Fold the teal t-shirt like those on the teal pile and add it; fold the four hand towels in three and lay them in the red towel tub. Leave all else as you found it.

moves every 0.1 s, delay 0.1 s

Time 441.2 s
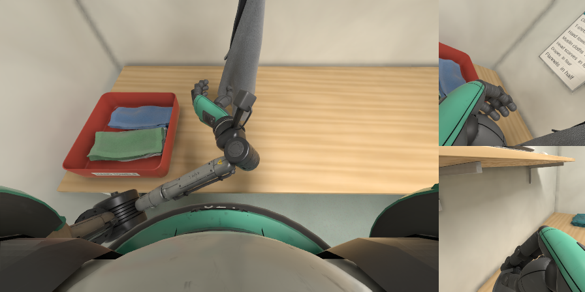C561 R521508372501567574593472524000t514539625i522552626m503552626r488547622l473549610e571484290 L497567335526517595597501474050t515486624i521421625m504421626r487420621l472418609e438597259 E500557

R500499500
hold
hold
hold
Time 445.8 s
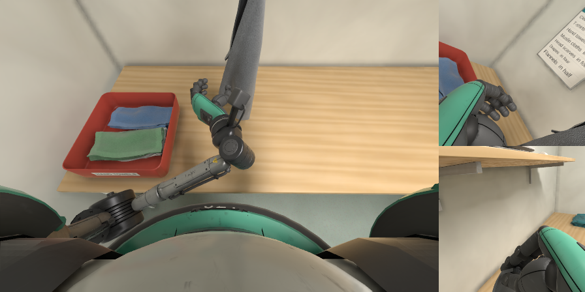C561 R521508372501567574593472524000t514539625i522552626m503552626r488547622l473549610e571484290 L495567337530517594595500470050t515486624i521421625m504421626r487420621l472418609e435597259 E500557

L487500517501512499500e465492502
L487501517501512500500e465490503
L489501517501512500500
L492500518501512499500
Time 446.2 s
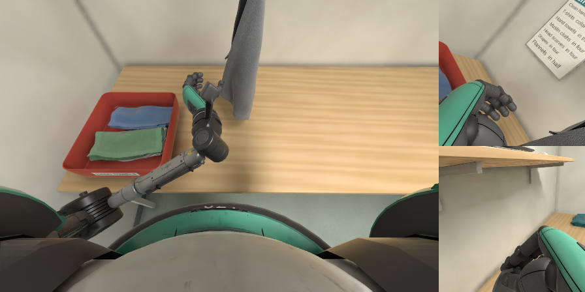C561 R521508372501567574593471524000t514539625i522552626m503552626r488547622l473549610e571484290 L491568344547515587588500453050t515486624i521421625m504421626r487420621l472418609e418593260 E500557

L494500519502512499500
L495501521502512499500
L496502523502511499500
L497502524501510499500e483487508
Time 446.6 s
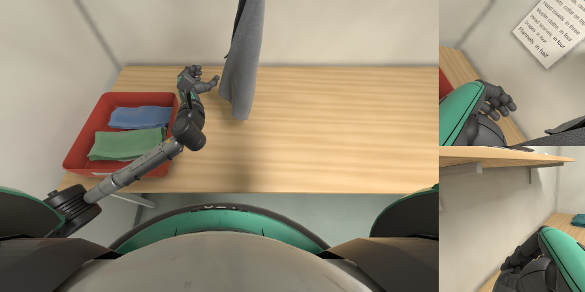C561 R521508372501567574593471524000t514539625i522552626m503552626r488547622l473549610e571484290 L489568351560513579580500440050t515486624i521421625m504421626r487420621l472418609e411589260 E500557

L497502524501510499500
L497501522501509499500e493494504
L498501519501507499500e500500499
L499502513501505499500e501501499
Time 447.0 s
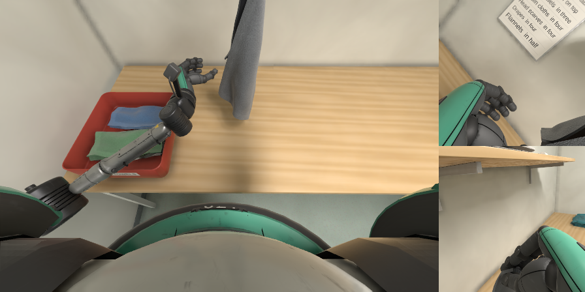C561 R521508372501567574593471524000t514539625i522552626m503552626r488547622l473549610e571484290 L488569362572510569569500428050t515486624i521421625m504421626r487420621l472418609e406585263 E500557

L500500507501503500500
L499501503
L500499501
L500500500
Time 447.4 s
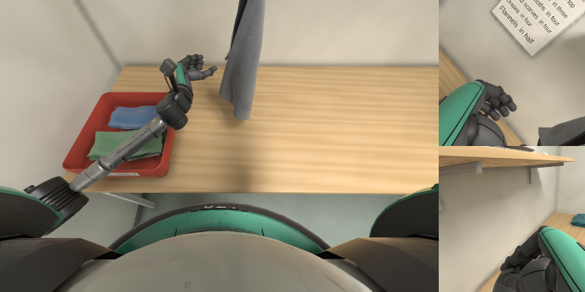C561 R521508372501567574593471524000t514539625i522552626m503552626r488547622l473549610e571484290 L488569364574509566567500425050t515486624i521421625m504421626r487420621l472418609e406585263 E500557

hold
hold
hold
L501498500
L501495500
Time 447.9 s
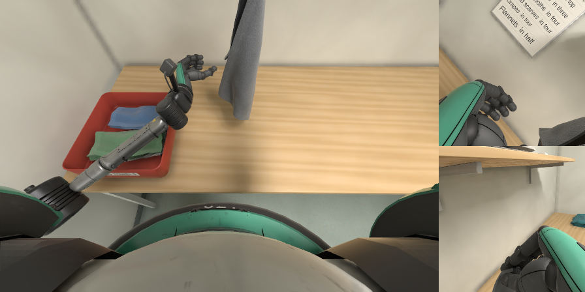C561 R521508372501567574593471524000t514539625i522552626m503552626r488547622l473549610e571484290 L488569365574509567567500426050t515486624i521421625m504421626r487420621l472418609e406585263 E500557

L502490500
L502486499
L503483499
L504481500
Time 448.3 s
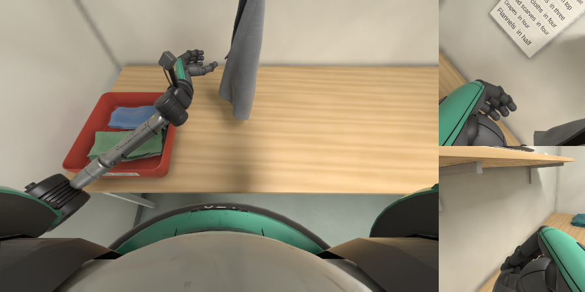C561 R521508372501567574593471524000t514539625i522552626m503552626r488547622l473549610e571484290 L489565364574509567567500426050t515486624i521421625m504421626r487420621l472418609e406584265 E500557

L505480501e502495512
L505481501e501494512
L505481501
L505480501
